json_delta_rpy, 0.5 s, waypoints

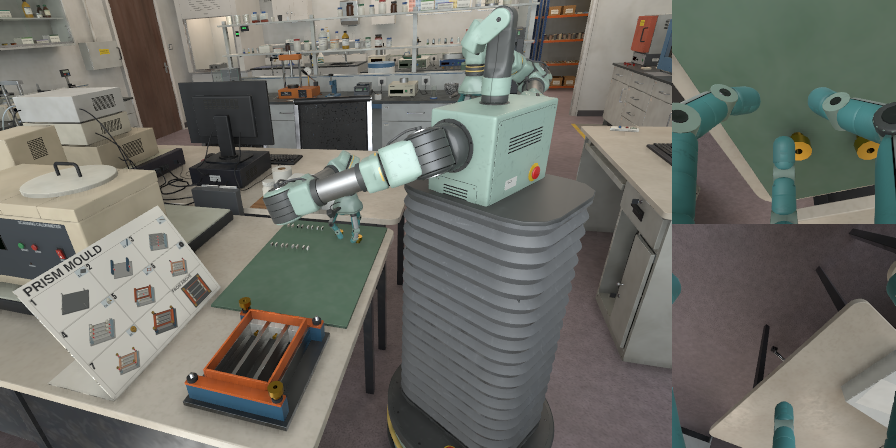R 285 -301 372, 0 0 -100, 72 70 0, 142, tips 0 -82 147, 71 41 147, -71 41 147. L 380 180 76, 0 0 -100, 71 71 0, 39, tips 0 28 146, 24 -14 147, -24 -14 146. Base. Camera -517 907 692, 72 -54 -44, -62 -78 -6

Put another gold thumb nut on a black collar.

{"right": {"position": {"x": 0.0, "y": -0.8, "z": -0.2}}, "left": {"position": {"x": 32.6, "y": -68.8, "z": -11.6}, "rotation": {"roll": 0.0, "pitch": -0.2, "yaw": 14.5}, "thumb": {"thumb_x": 0.0, "thumb_y": 0.1, "thumb_z": 0.0}, "index": {"index_x": 0.2, "index_y": 0.1, "index_z": -0.5}, "middle": {"middle_x": -0.1, "middle_y": -0.1, "middle_z": -0.1}}, "base": {"forward": 0.0, "left": -0.1, "turn_left": 0.0}}
